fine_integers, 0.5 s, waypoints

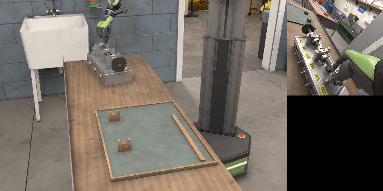R 385 -616 1019, 1 0 -100, 95 -31 1, 0, tips 8 38 125, 23 56 125, 7 45 70, -11 41 61. Base. Camera 2096 211 1562, -85 -30 -43, -33 94 -1
38545,-61571,101885,25364,18489,80,0,771,3787,12521,2258,5589,12533,680,4499,6952,-1070,4131,6141,0,0,0

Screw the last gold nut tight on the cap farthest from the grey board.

38578,-61597,101852,25370,18486,81,0,1807,4528,12206,1643,5085,12239,680,4491,6864,-1072,4178,6107,-3,0,2
